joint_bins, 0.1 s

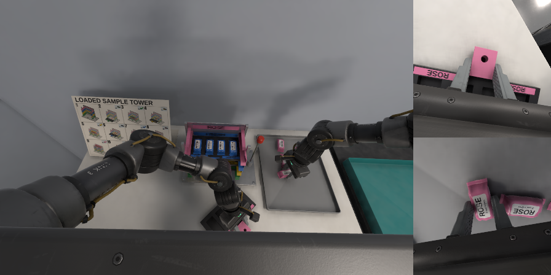R joints 74 44 -124 94 -46 -14 -144, 436 -364 27, 0 -1 -100, 98 21 0, 31. L joints 54 -8 -112 85 -48 -12 38, 210 -134 20, -37 -34 -87, -69 73 0, 36. Torso joints 937. Base. Head 1 56. Camera 121 1 771, 56 1 -83, 2 -100 0

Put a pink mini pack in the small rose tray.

128 128 128 128 128 128 128 59 128 128 128 128 128 128 128 113 128 128 128 128 128 128
